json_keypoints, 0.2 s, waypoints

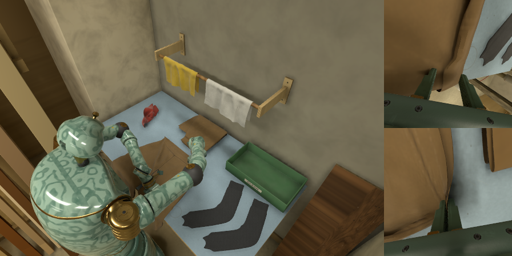R 573 -74 24, 0 -1 -100, 100 -1 0, 4. L 274 -103 31, 0 -57 -82, 0 -82 57, 44. Base. Camera 0 -649 1158, 49 52 -70, 71 -70 -2
{"right": {"points": [573.1, -73.5, 144.3, 561.7, -74.0, 24.3, 585.3, -74.2, 24.4]}, "left": {"points": [273.1, -34.2, 129.2, 273.6, -129.3, 49.3, 273.7, -76.5, 12.4]}, "base": [0.0, 0.0, 0.000]}

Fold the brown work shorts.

{"right": {"points": [573.5, -73.6, 144.2, 561.1, -74.2, 24.1, 586.6, -74.4, 24.2]}, "left": {"points": [273.1, -38.2, 129.8, 273.5, -133.5, 50.0, 273.7, -80.4, 12.9]}, "base": [-0.1, -0.1, 0.000]}
